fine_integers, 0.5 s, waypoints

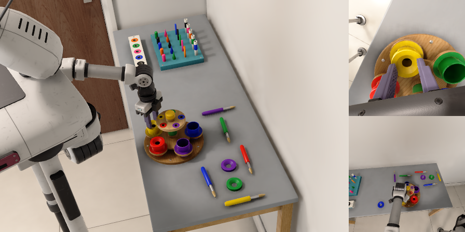R 575 195 90, 1 -1 -100, 92 39 1, 35. Base. Camera -9 -1046 1334, 36 65 -67, 83 -55 -10
57470,19454,9019,17289,26095,7,3500,0,0,0

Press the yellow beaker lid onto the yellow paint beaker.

57506,19413,7028,17289,26095,4,3500,-7,7,0
